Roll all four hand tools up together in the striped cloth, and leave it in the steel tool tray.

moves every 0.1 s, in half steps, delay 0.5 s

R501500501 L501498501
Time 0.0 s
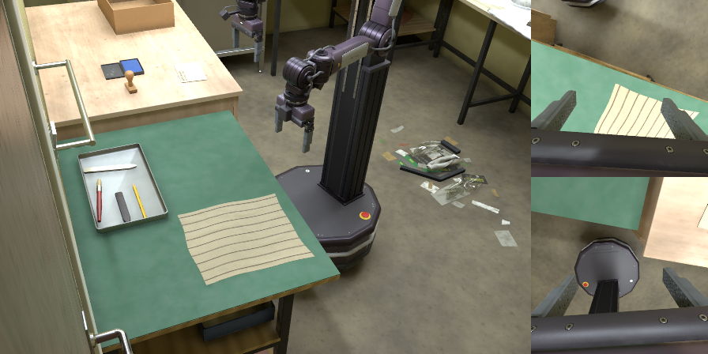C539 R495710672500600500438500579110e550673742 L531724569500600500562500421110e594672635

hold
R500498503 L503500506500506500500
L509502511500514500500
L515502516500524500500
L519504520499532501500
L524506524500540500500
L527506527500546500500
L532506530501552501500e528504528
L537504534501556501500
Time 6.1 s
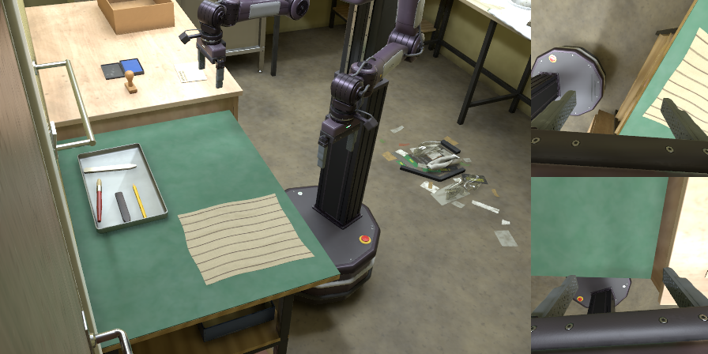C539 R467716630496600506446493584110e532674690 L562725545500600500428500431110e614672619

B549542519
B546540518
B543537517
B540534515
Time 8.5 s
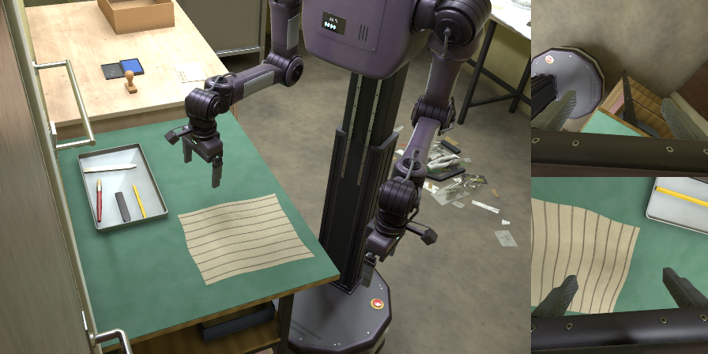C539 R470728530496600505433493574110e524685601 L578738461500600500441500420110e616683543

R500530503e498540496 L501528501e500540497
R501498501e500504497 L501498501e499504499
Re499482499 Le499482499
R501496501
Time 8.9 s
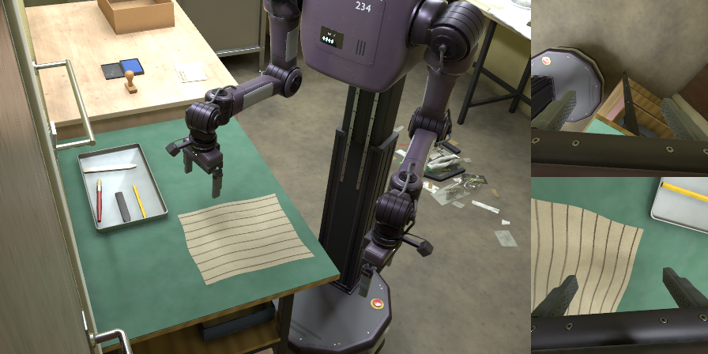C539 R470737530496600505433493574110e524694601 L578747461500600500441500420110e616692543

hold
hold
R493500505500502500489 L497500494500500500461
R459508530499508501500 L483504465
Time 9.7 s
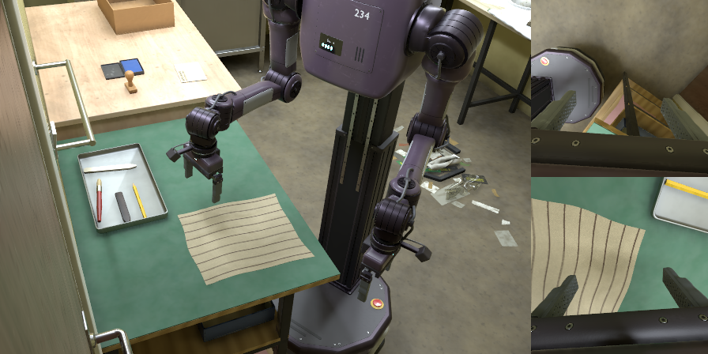C539 R470739530496600505433493574110e524696601 L578749461500600500440500420110e616694543

R405522571497520503489 L495500487497502500460
R406520574496518504500 L502498504499500501460
R406520574496518504490 L503498506499500501473
R404522569497520503500
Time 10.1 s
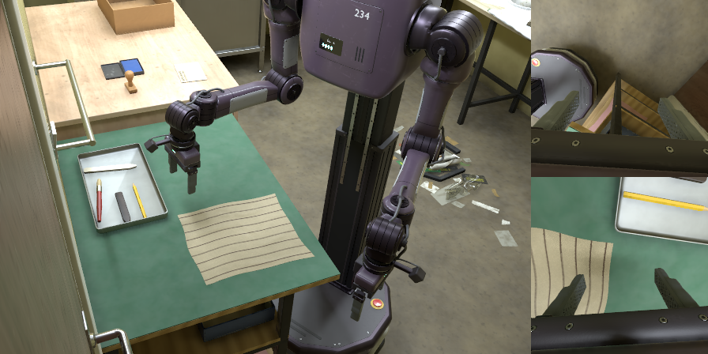C539 R450744544495600503443495582077e524696598 L570751444500600501441501420088e609696526

R403522568497520503489
R401522569497518503500
R404520569497518503490
R405518571496520504500 L501498501
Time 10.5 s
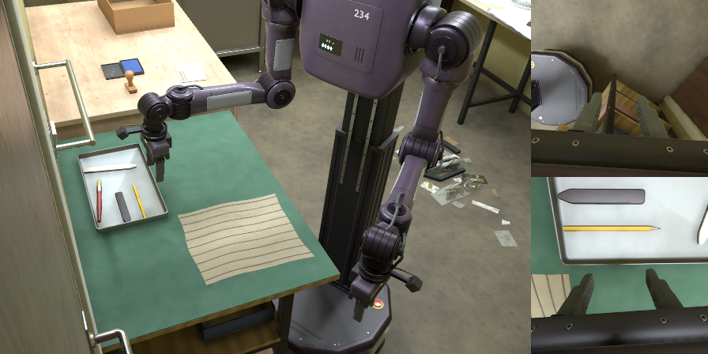C539 R429749560494600501456497590056e516696593 L570751443500600500440500420031e608696525

R412518566496518504500
R447510541497510503500
R482500514
R501494501501500501500
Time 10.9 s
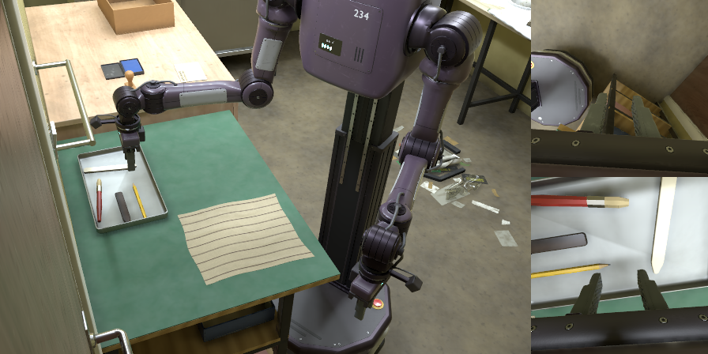C539 R410754573493600499468498595038e504695591 L570751442500600500440500420032e608696525

hold
R503498500
hold
R500510500
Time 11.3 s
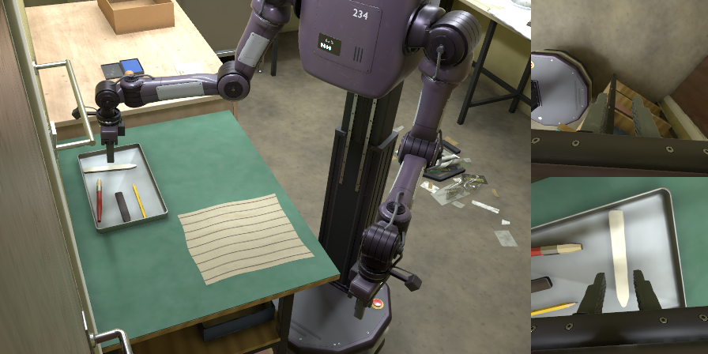C539 R394758584492600497478501598035e489690592 L569751443500600500440500420032e608696525

R501530501
R501540501
R501536501
R501524501
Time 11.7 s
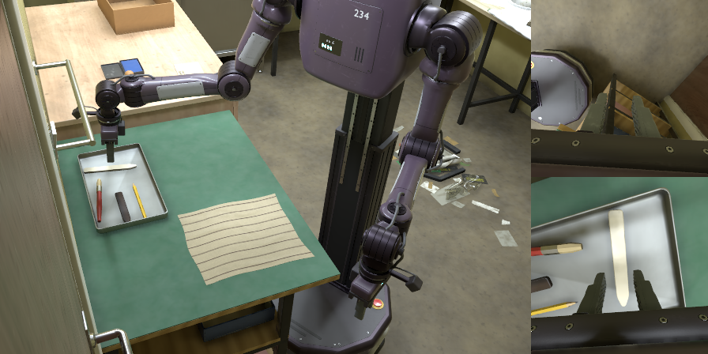C539 R395757584492600498478500598035e489690592 L570751443500600500440500420032e608696525

hold
hold
hold
hold
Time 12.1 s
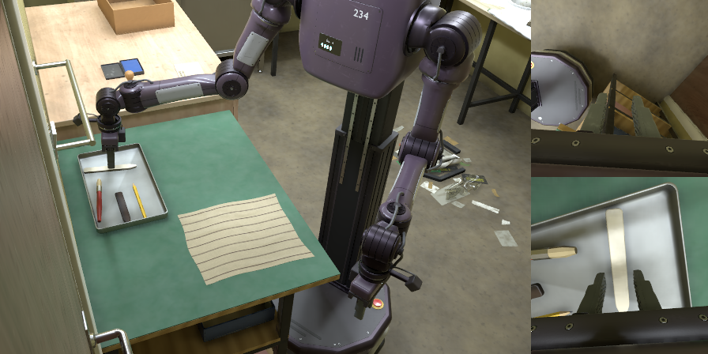C539 R394765584492600498478500598035e487690593 L570751443500600500440500420032e608696525

hold
hold
R504496501
hold
hold
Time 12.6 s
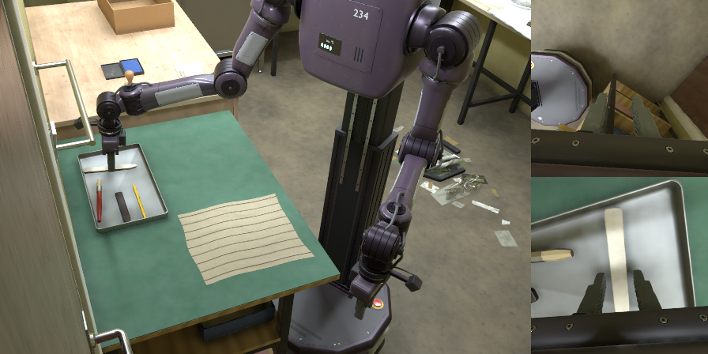C539 R394767584492600498478500598035e486689593 L570751443500600500440500420032e608696525

hold
R503500500
R503504500
R503506500
R503506500
R503508500
R501508501
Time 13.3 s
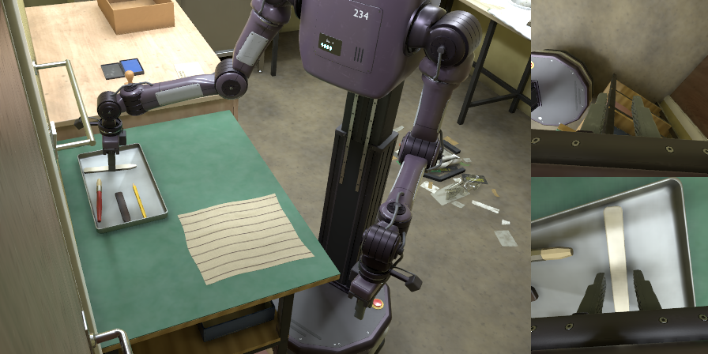C539 R395767584492600498478500598035e487689593 L570751443500600500440500420032e608696525

R501506501
R503498500
hold
hold
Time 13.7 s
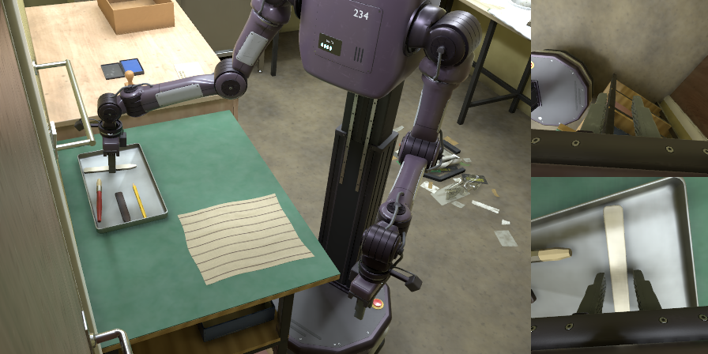C539 R395769584492600498478500598035e486689593 L570751443500600500440500420032e608696525

hold
hold
hold
R504496498500500500478
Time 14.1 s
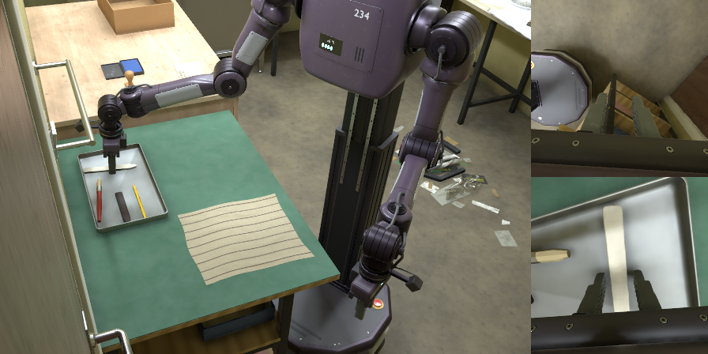C539 R395769584492600498478500598035e486689593 L570751443500600500440500420032e608696525

hold
hold
hold
hold
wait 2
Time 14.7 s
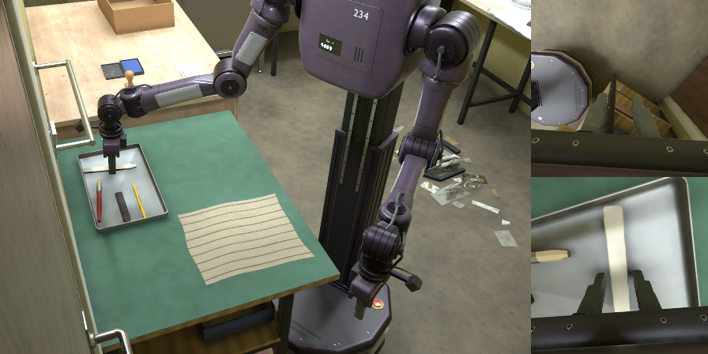C539 R395769584492600498478500598035e486689593 L570751443500600500440500420032e608696525

hold
R506464500
R514434494500498500500
R541444473500482500500
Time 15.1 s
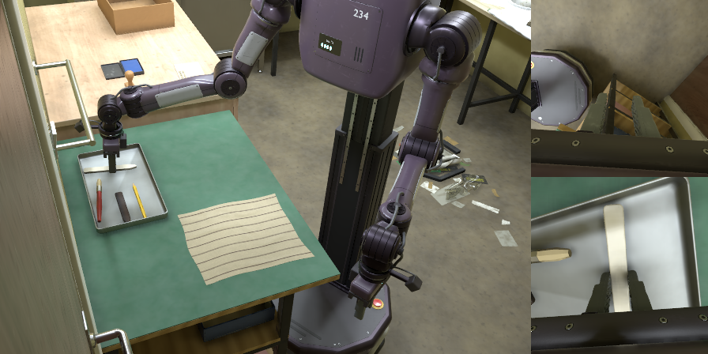C539 R395769584492600498478500598021e486689593 L570751443500600500440500420032e608696525

R570470450500464500500
R588488437500454500500
R596498431500450500500
R597500432500450500500
R597500432499450499500
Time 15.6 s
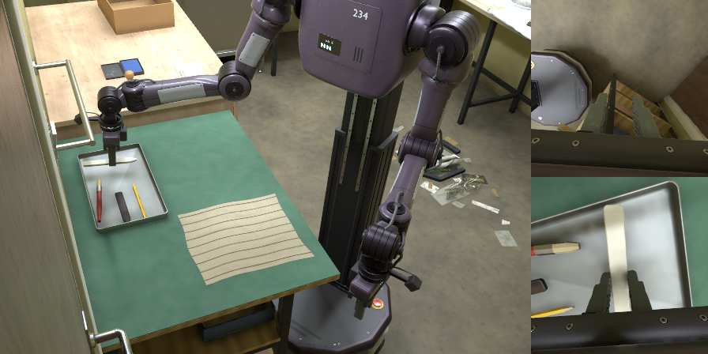C539 R399760581491600497472500596021e493692592 L570751443500600500440500420032e608696525

R597500432500450497500
R597500432500450500500
R597498432500450500500
R596498433499450499500
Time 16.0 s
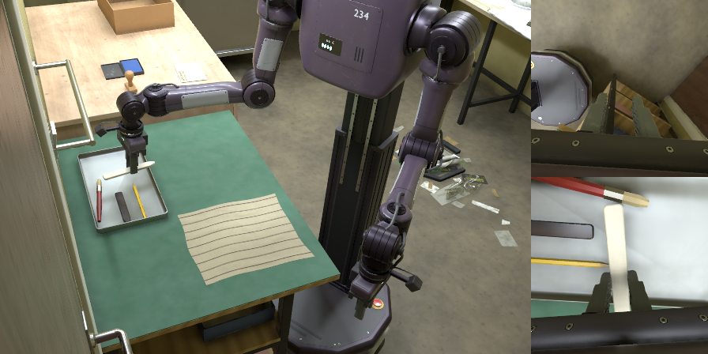C539 R416758568492600495443499582021e506695591 L570751442500600500440500420032e608696525

R596500433499450499500
R596500433500450500500
R596500433500450500500
R595500435500452497500
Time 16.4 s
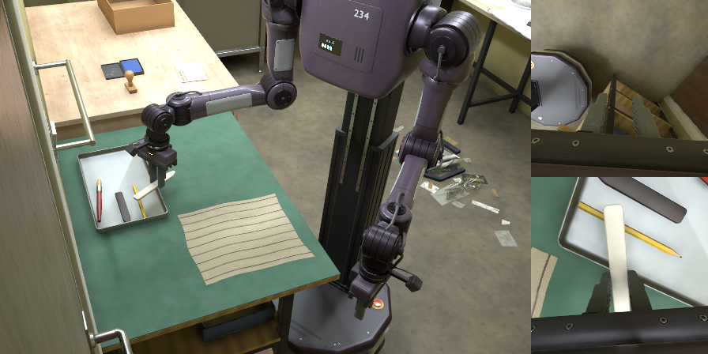C539 R440758551495600493414499550021e523696594 L570751442500600500440500420032e608696525

R596500433500452497500
R596500433499450499500
R593500436500450500500
R585506440500454500500
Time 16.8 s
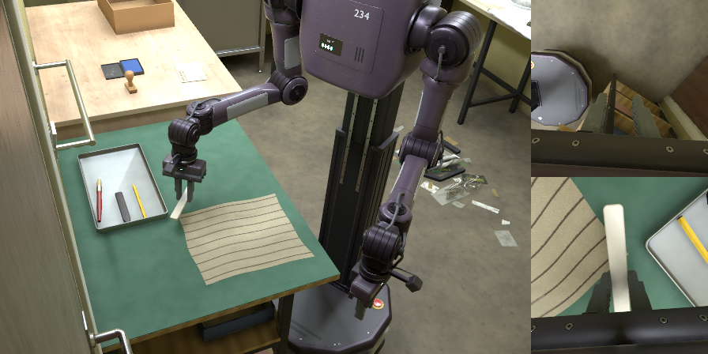C539 R462758536498600492401499513021e528695600 L570751442500600500440500420032e608696525

R558528461499470499500
R526548483499488499500
R508548497
R499536501499500499510
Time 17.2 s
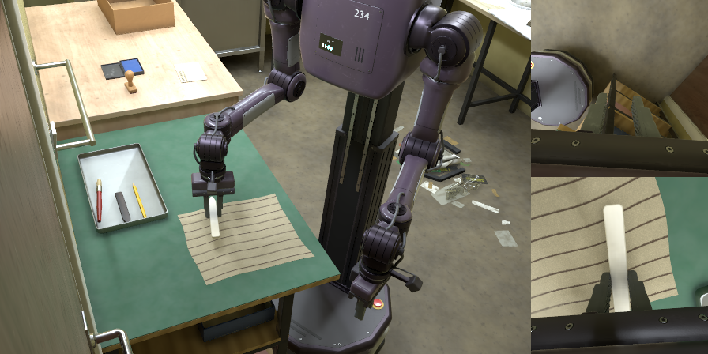C539 R483758521502600492403500475021e525696602 L570751442500600500440500420032e608696525

R497518503500500500507
hold
hold
hold
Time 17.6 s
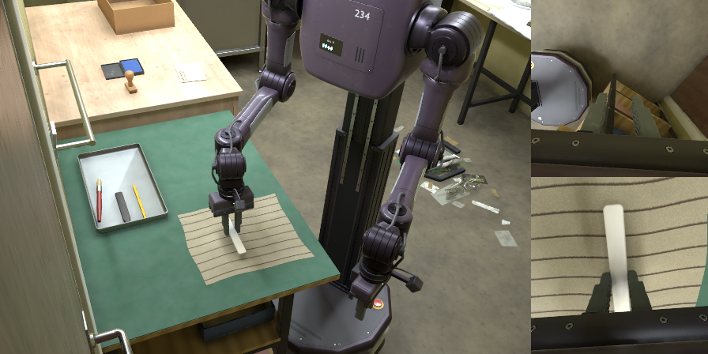C539 R492767515503600493408500462021e518696601 L570751442500600500440500420032e608696525

R500500503
hold
hold
hold
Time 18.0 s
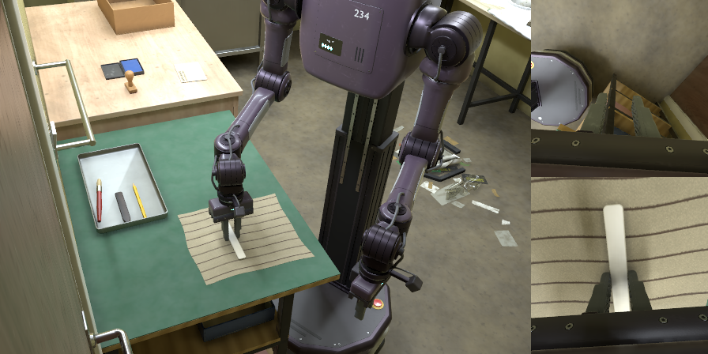C539 R491770515503600493408500461021e517696601 L570751442500600500440500420032e608696525

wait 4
R499500501
hold
hold
hold
R500466503
R493436505
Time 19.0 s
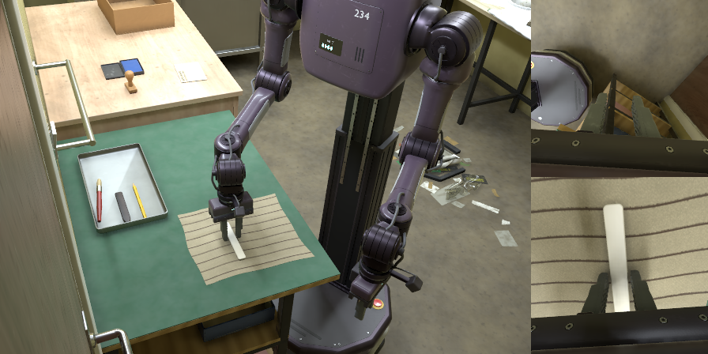C539 R491770515503600493408500462028e517696601 L570751442500600500440500420032e608696525

R471444511
R443466521500500503500
R418484528502500504500
R401496531503500503503
R398500534503500503500
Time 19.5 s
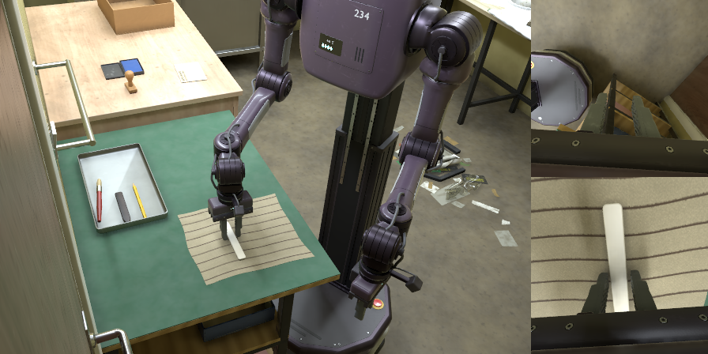C539 R491765515503600492408500462028e521696601 L570751442500600500440500420032e608696525

R400498536502500504504
R398496534502500504500
R400496533503500506505
R398498534503500506500
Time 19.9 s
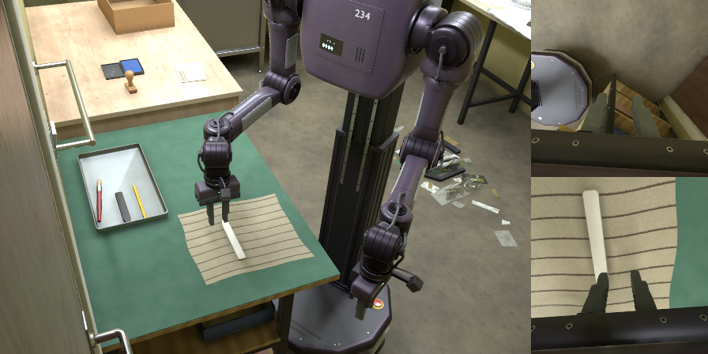C539 R476758520501600493408499462028e521696596 L570751442500600500440500420032e608696525

R398498534502500504500
R400496533502500504500
R401496534502500507500
R400496536502500507503
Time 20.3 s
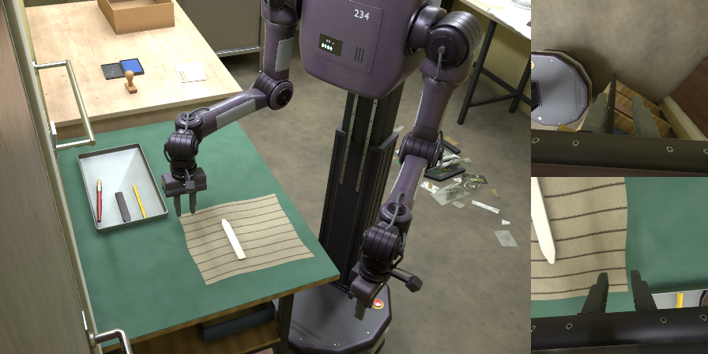C539 R453758527499600495408497462033e513696591 L570751442500600500440500420032e608696525

R407496534
R444496519
R483498506
hold
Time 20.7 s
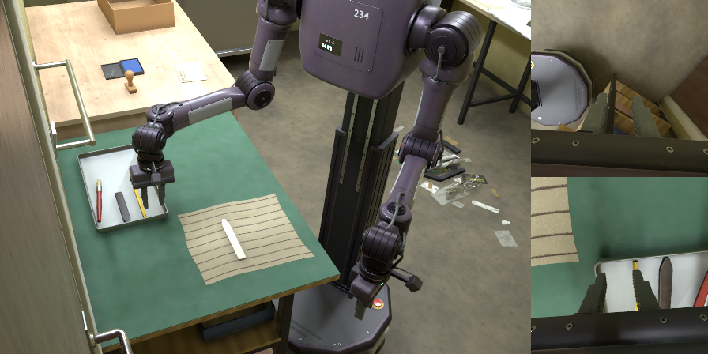C539 R430758534496600496408495461033e498694589 L570751442500600500440500420032e608696525

R506496500
hold
hold
R503500500
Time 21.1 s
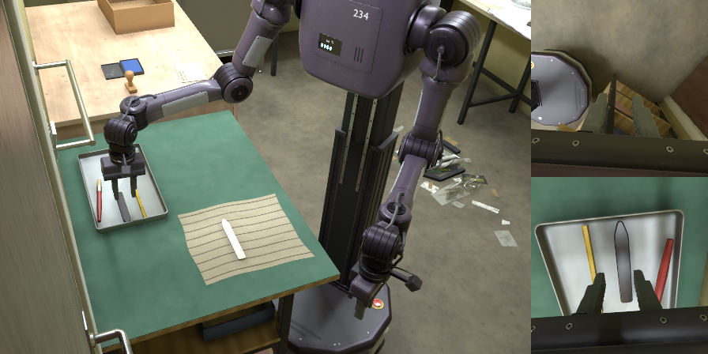C539 R414758540494600497408494461036e488690589 L569751443500600500440500420032e608696525

R504498498
hold
hold
hold
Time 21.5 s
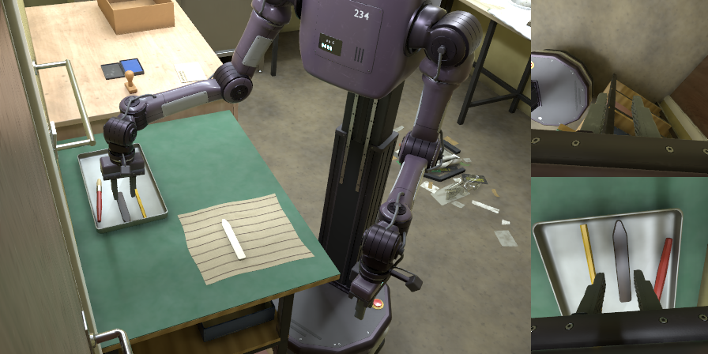C539 R414758540494600497408493461036e488690589 L570751443500600500440500420032e608696525

R494524497
R488546495
R491548498
R499538501
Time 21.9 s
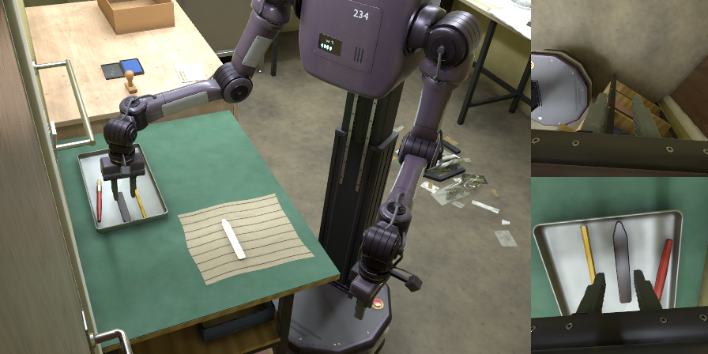C539 R414758539494600497408493461036e488690589 L570751442500600500440500420032e608696525

R503520503
hold
hold
R503498500501500501477
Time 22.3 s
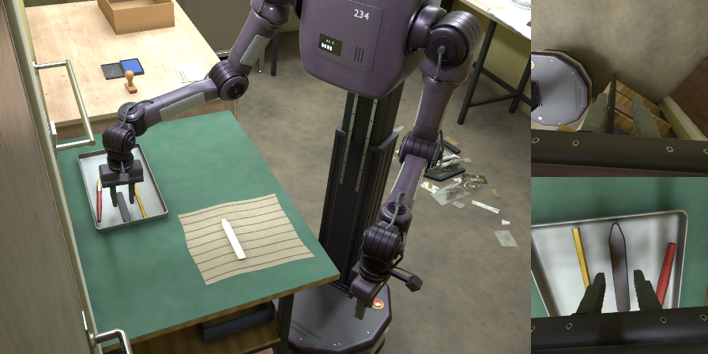C539 R412766539494600497408494461036e484688589 L570751442500600500440500420032e608696525

hold
hold
hold
hold
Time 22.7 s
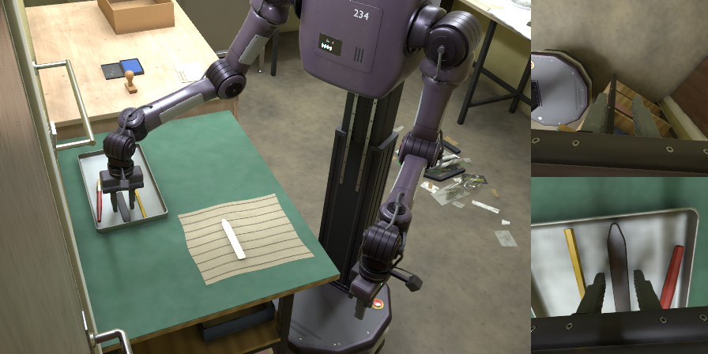C539 R413769539494600497408493461036e483688590 L570751443500600500440500420032e608696525

hold
hold
hold
R506466497
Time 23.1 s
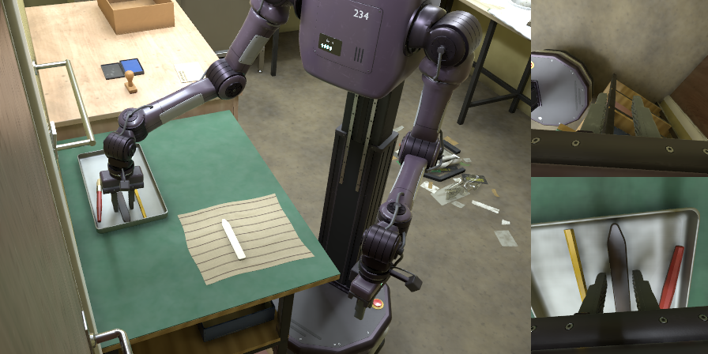C539 R413769539493600498408493461022e483688590 L570751443500600500440500420032e608696525

R515436495
R548444489
R583470478
R605488471
R613496468
R615500467
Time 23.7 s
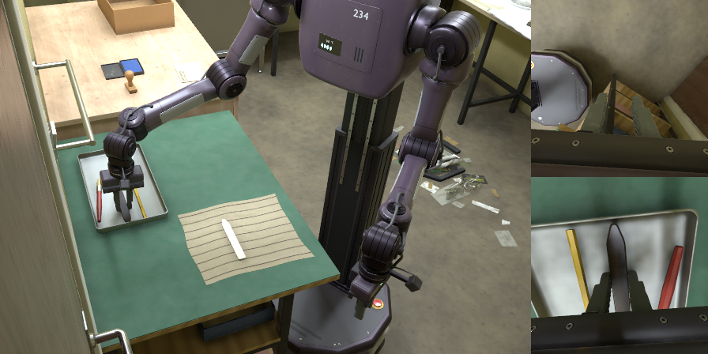C539 R413764538493600498408493461021e486689590 L569751443500600500440500420032e608696525

R612500467
R612500467
R613500468499500499500
R613500468
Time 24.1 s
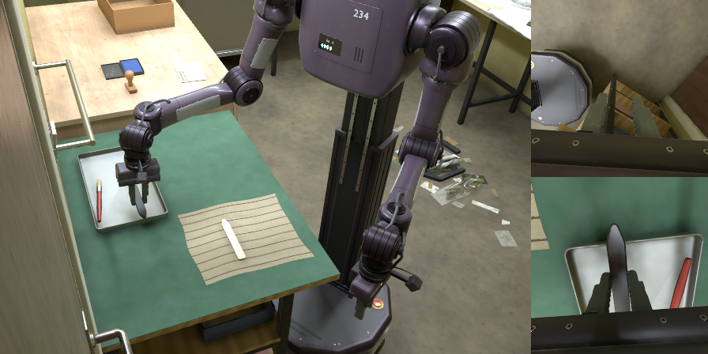C539 R432758533493600498408493461021e502695592 L570751443500600500440500420032e608696525

R613498468
R613498468
R606504470
R580520478
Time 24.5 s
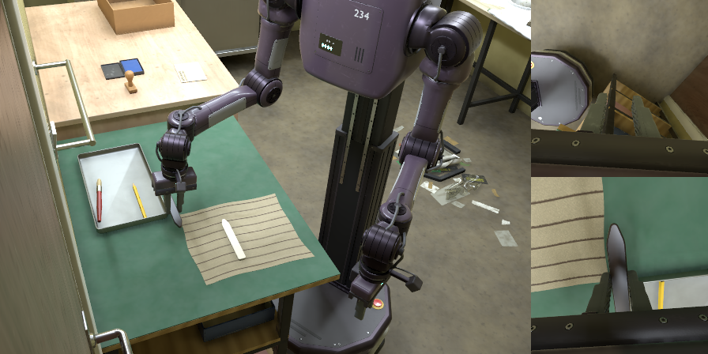C539 R457758525493600498408493461021e513696597 L570751442500600500440500420032e608696525

R550536486
R522540493
R506534500500500500510
R500520503500500500507
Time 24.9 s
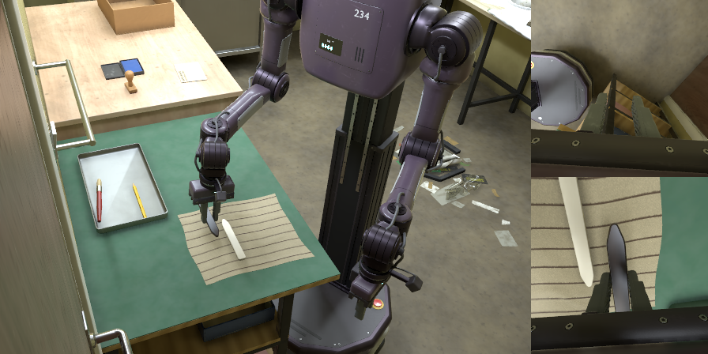C539 R482758518493600498408493462021e514696602 L570751442500600500440500420032e608696525

hold
hold
hold
hold
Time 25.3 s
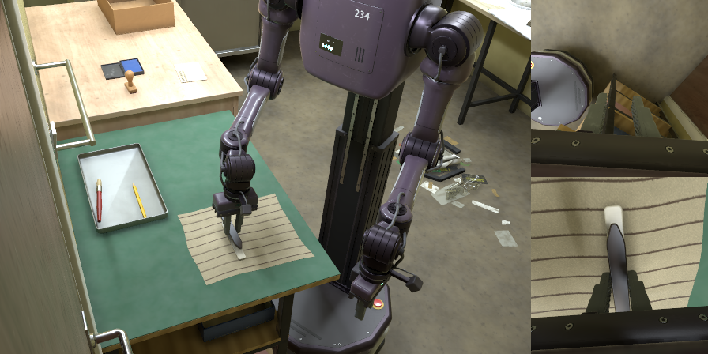C539 R492766515493600498408493461021e510695602 L570751442500600500440500420032e608696525

R500498500
hold
hold
hold
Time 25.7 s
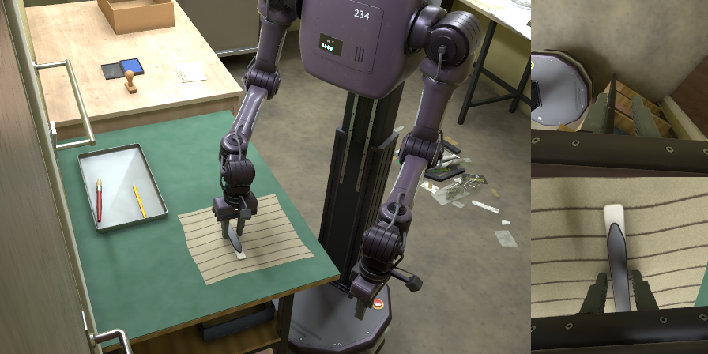C539 R492768515493600498408493462028e509695602 L570751442500600500440500420032e608696525

hold
hold
R499500504
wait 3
R496466502
R486440506
R456454519499502501500
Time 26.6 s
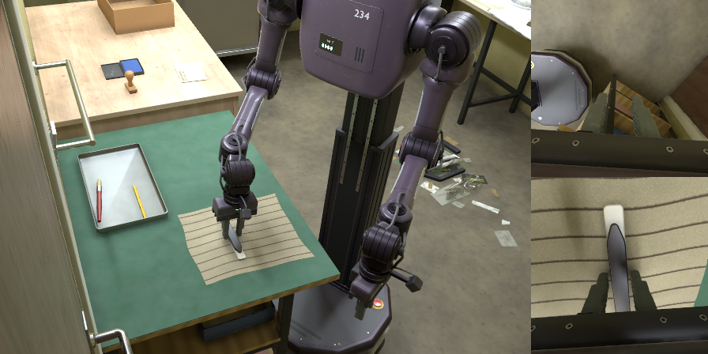C539 R491768515493600498408493462028e509695602 L570751442500600500440500420032e608696525

R422478535499504504500
R404492540499506504500
R397498541499506504500
R397498541499504504500
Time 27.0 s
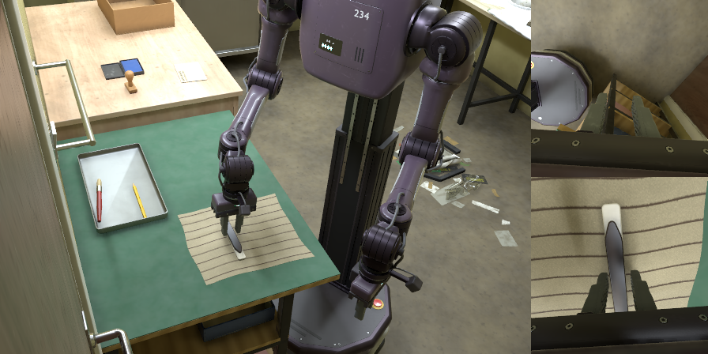C539 R490761516493600498408493462028e513696603 L570751442500600500440500420032e608696525

R397498541499504504500
R397496541499506504500
R397496541497506506500
R397498541497506506500
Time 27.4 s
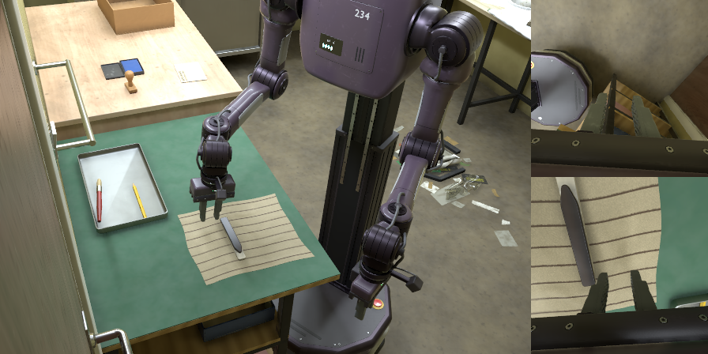C539 R470758523490599497407490465028e514695604 L570751442500600500440500420032e608696525

R399498543500506506500
R399496543500504506500
R398496540497504506500
R398496540497506506500
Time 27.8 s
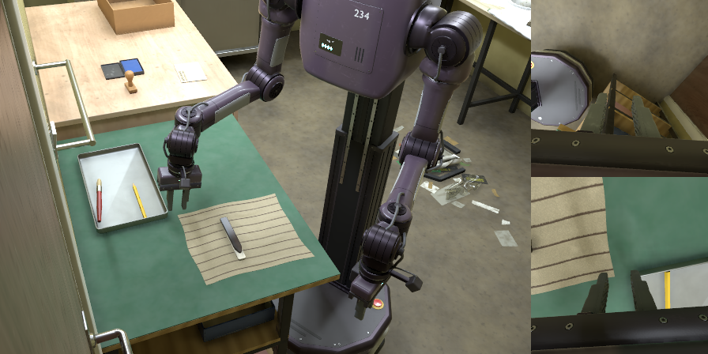C539 R446758532487599496406487469028e509695601 L570751442500600500440500420032e608696525

R399496543499506504500
R399496543499504504500
R405496538499504504500
R444496525499504504500
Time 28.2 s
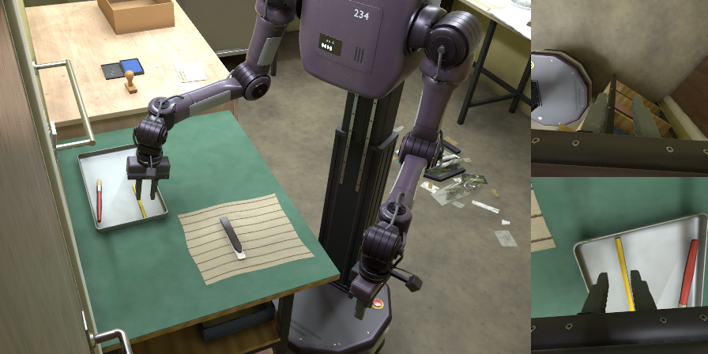C539 R423758542484599495405483473028e498693600 L570751442500600500440500420032e608696525

R486496509
hold
hold
hold
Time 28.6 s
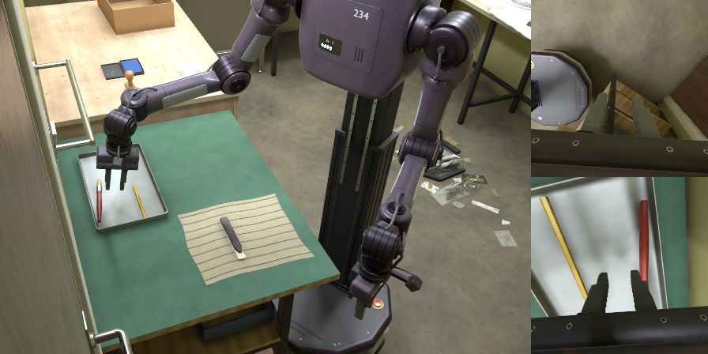C539 R400758550481598495405480477028e483687598 L570751443500600500440500420032e608696525

R501498499
R493504496500500500497
R481518491500500500497
R478528491
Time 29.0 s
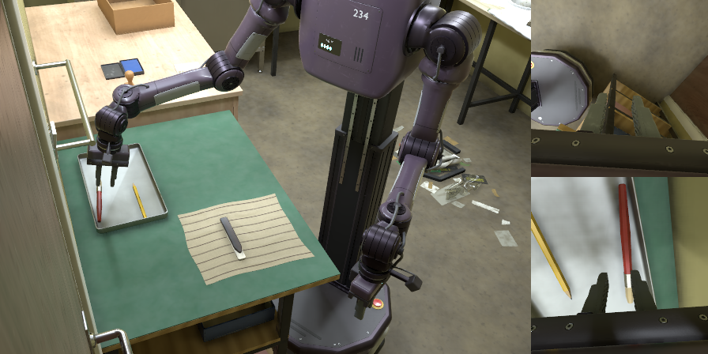C539 R398758552480598495405479477028e482687599 L570751443500600500440500420032e608696525

R483528495
R491528498
R499530499
R503522500
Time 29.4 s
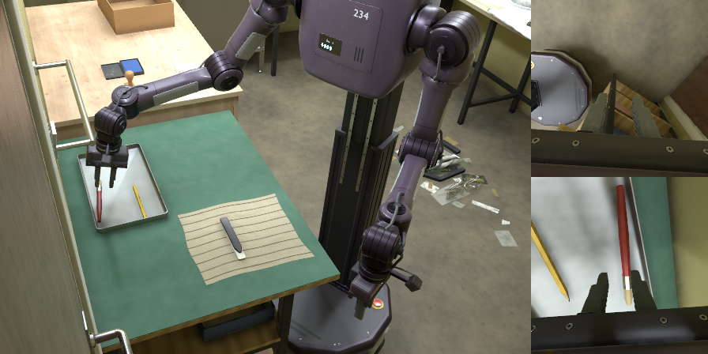C539 R396760550480598495405480477027e479685597 L570751443500600500440500420032e608696525

R504508501
hold
hold
R503502500500500500483
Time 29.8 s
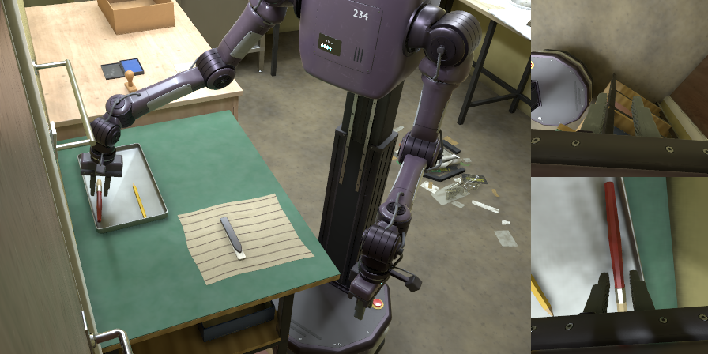C539 R393766549480598495405480477025e476683595 L570751443500600500440500420032e608696525

hold
hold
hold
hold
hold
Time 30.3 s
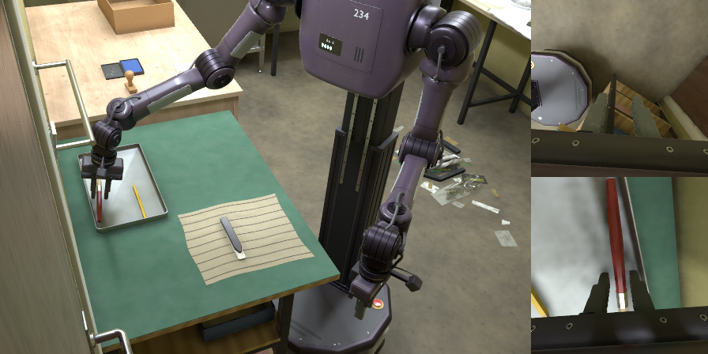C539 R393768550480598495405479477025e475683594 L570751443500600500440500420032e608696525

hold
hold
hold
hold
R513472501
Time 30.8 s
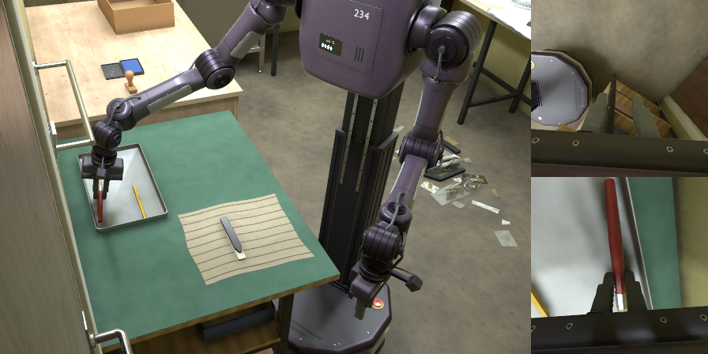C539 R393768549480598495405479477013e475683594 L570751442500600500440500420032e608696525

R528444499
R559444497e553530522
R592460495e575538522
R608478485500498500500e580534522
R614490474501494499500
R617498466501494499500
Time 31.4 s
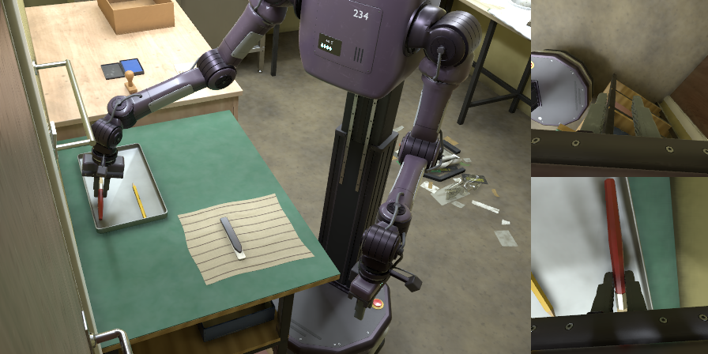C539 R395763549480598495405479477013e479685597 L569751442500600500440500420032e608696525

R616502468500494500500
R616502468500494500500
R616500468500494500500
R615500467500494500500
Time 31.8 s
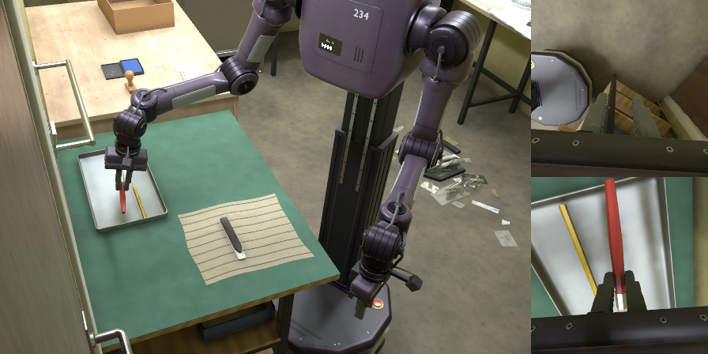C539 R417757546480598495405479475013e496692602 L570751443500600500440500420032e608696525

R615500467500494500500
R615502467499494499500
R612502467499494499500
R613500468500494500500
